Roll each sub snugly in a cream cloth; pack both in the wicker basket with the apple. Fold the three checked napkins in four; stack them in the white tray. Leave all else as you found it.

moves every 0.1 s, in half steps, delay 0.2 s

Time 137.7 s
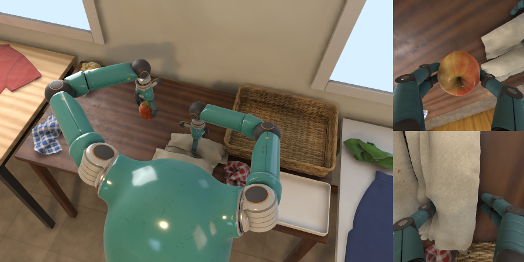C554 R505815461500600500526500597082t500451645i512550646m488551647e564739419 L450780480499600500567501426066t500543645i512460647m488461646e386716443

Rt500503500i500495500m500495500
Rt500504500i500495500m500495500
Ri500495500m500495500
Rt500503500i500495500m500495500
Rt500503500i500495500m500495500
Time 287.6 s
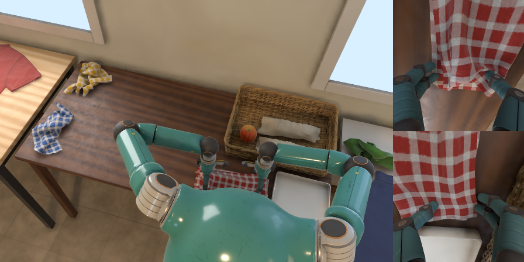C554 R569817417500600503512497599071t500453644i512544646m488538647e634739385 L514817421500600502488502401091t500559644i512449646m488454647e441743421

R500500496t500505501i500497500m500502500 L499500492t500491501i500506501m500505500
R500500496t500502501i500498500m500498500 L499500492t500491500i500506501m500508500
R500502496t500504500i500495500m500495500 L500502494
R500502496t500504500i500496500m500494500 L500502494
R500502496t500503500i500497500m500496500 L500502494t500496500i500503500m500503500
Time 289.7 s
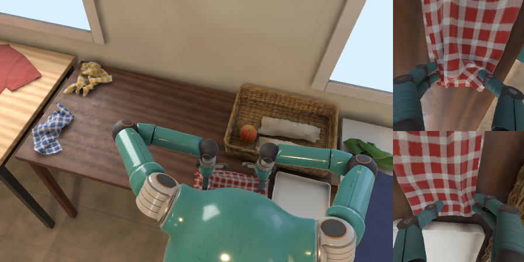C554 R569813414500600503511497599057t500462645i512537647m488535646e636737385 L513813416500600502488502401078t500548645i512453647m488453647e440742421

R508470495498500500500t500499500 L488468507500492500500
R514464493m500501500 L481464511498488500500
R519460491498498500500 L471458514498486500500
R523458490 L465454518498488500500
R529454488496498500500 L457452521498488500500
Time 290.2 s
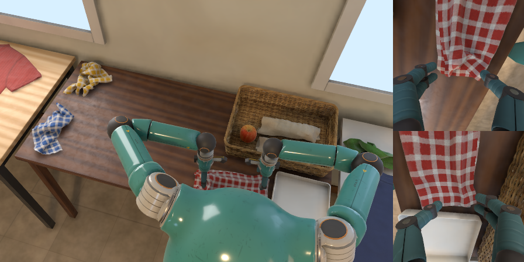C554 R571804413500600502511498599061t500460645i512539647m488538646e638732384 L510805418500600501496501400082t500550645i512451647m488451647e437736421

R531452486 L455450523498488500500
R527458488 L461456521500490500500
R519470489 L471468516500492502500
R510484493 L483484509
hold
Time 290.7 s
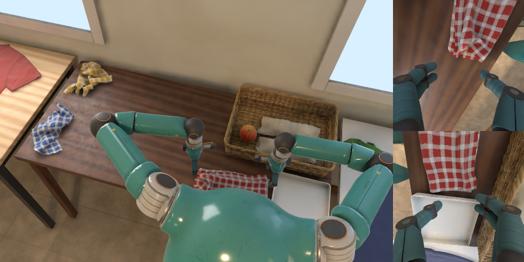C554 R578792410500600501510499599061t500460645i512539647m488539646e645725380 L500792423501600501506501400082t500550645i512451647m488451647e427725416

R500500502
hold
L502500500t500494500i500504500m500504500
L506504498500502500500t500486500i500512500m500512500
L510510495500504500500t500487500
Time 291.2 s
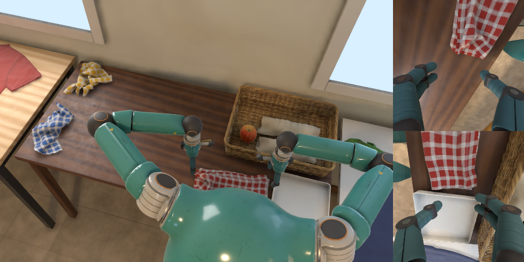C554 R579791409500600500510500600061t500460645i512539647m488539646e646723379 L498791424500600500508500400082t500550645i512451647m488451647e425723415

L514518495500506500500i500512500m500512500
L518522493500508500500t500499500i500501500m500501500
L519524491500510500500t500496499i500504499m500504499
L519524491502510500500t500499500i500501500m500501500
L520522493502510498500t500496500i500504500m500504500
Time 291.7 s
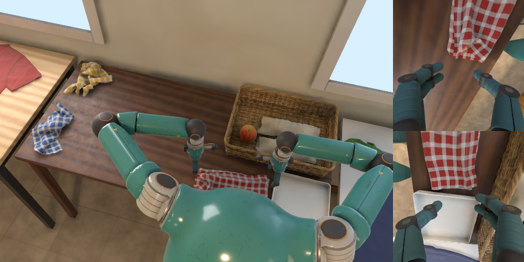C554 R579791409500600500510500600061t500460645i512539647m488539646e646723379 L502795422500600500502500400057t500538645i512464647m488463647e428726417

L520522493500510498500
L520524493500510500500i500502500m500502500
L521524491502508500500t500494499i500505499m500505499
L519522491502508500500t500498500i500502500m500502500
L517522491500510500500t500501500i500501500m500501500
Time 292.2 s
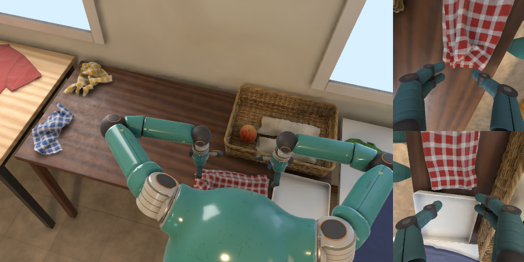C554 R579791409500600500510500600061t500460645i512539647m488539646e646723379 L507801420500600501493501400050t500533645i512467647m488467647e433732419

L516518495500508500500
L512512495500504500500i500499500
L506506498
L502502500500502500500
hold
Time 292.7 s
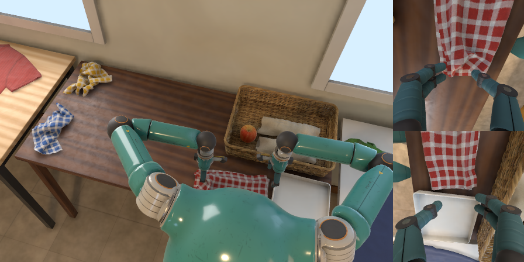C554 R579791409500600500510500600061t500460645i512539647m488539646e646723379 L511806418500600501487502401048t500533645i512469646m488469646e437736421

L500500500
L500502500
L500508500
L500514498
L502522498
L502528500
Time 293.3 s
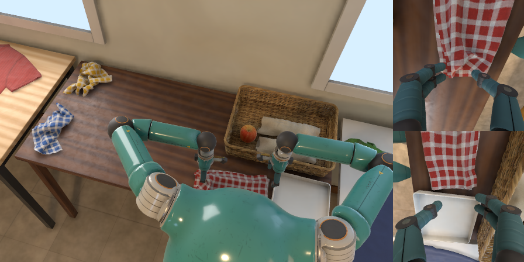C554 R579791409500600500510500600061t500460645i512539647m488539646e646723379 L511806419500600502486502401048t500533645i512468646m488469646e438737421

L502528500
L502526500
L500522500
L500518500
L500514500
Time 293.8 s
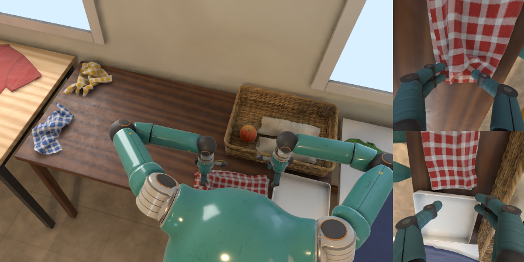C554 R579791409500600500510500600061t500460645i512539647m488539646e646723379 L512813418500600501486501401048t500533645i512468646m488469646e439741420

L500512500
L500510500
hold
L500502500
Lm500499500
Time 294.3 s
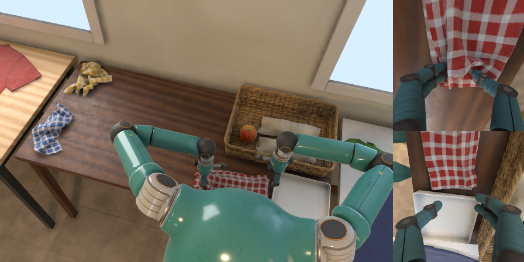C554 R579791409500600500510500600061t500460645i512539647m488539646e646723379 L512817418500600501486502401048t500533645i512468646m488469646e439743420

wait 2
L500502496t500509500i500490500m500489500
L500502494t500521500i500479500m500478500
L499502492t500532499i500467498m500466498
L500502494t500532497i500467497m500474498
L498502494t500525496i500473496m500489499
L498500494i500493499m500501500
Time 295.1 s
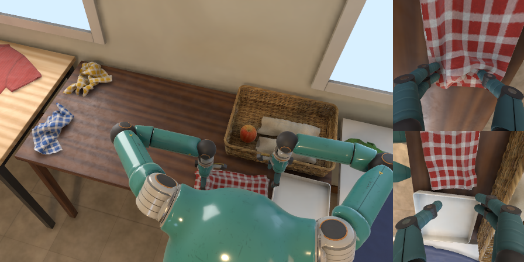C554 R579791409500600500510500600061t500460645i512539647m488539646e646723379 L512817417500600502486502401083t500551646i512452647m488450647e439743420

L499500492t500497501i500507502m500504501
L499500492t500489503i500512503
L500500494t500488503
L500500494t500492502i500505501
L500500494t500494502i500504501m500506501
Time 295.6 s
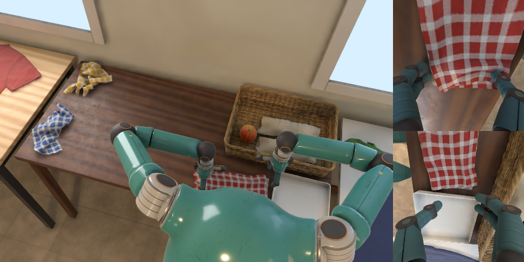C554 R579791409500600500510500600061t500460645i512539647m488539646e646723379 L512818415500600501486502401113t500568644i512436646m488440646e439744419

L498500494t500487503i500509502m500512502
L498500494t500480502i500515501m500518501
L500502494t500483501m500513501
L500504494t500491500i500507500m500506500
L498504494t500496499i500502499m500502499
